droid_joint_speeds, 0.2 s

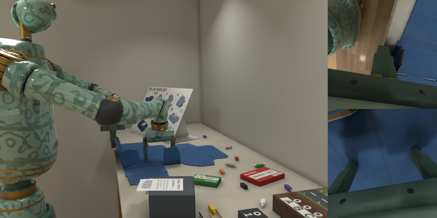R joints 72 10 -76 65 98 -93 -13, 552 -16 817, -1 21 -98, -100 -3 0, 99. L joints 67 48 -84 123 96 -104 19, 370 178 826, -1 -2 -100, 100 3 -1, 0. Torso joints 301. Base. Camera 363 -1134 1165, 19 97 -14, 98 -19 -3

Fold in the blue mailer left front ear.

[0.00, 0.00, 0.00, 0.00, 0.00, 0.00, 0.00, 0.10, 0.13, -0.36, 0.19, -0.89, 0.45, 0.13, -0.63, 1.00, 0.000, 0.000, 0.000, 0.00]
